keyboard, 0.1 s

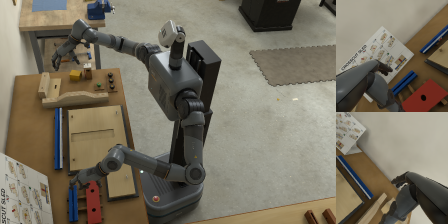R -445 1145 1396, 0 100 0, -89 0 -45, 96, tips 17 -13 122, 29 106 123, 6 107 125, -18 107 121. L -257 1319 780, -12 99 -9, 98 13 14, 96, tips 17 13 122, 29 -106 123, 6 -107 125, -13 -40 67. Base. Camera 1454, 6 72 69, 100 -8 0

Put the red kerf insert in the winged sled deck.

L> d6 f6 i2 q1 l1
